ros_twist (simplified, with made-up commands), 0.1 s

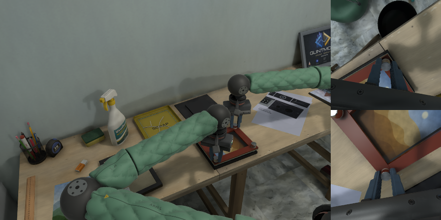R 685 -44 53, 0 0 -100, 43 90 0, 20. L 560 140 53, 0 0 -100, 76 65 0, 20. Camera -35 563 844, 75 -29 -60, -42 -90 -9

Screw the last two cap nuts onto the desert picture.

right_twist: {linear: {x: 0.000, y: 0.001, z: 0.000}, angular: {x: 0.00, y: 0.00, z: 0.00}}
right_gripper: {position: 0.033}
left_twist: {linear: {x: 0.000, y: 0.001, z: 0.000}, angular: {x: 0.00, y: 0.00, z: 0.00}}
left_gripper: {position: 0.033}
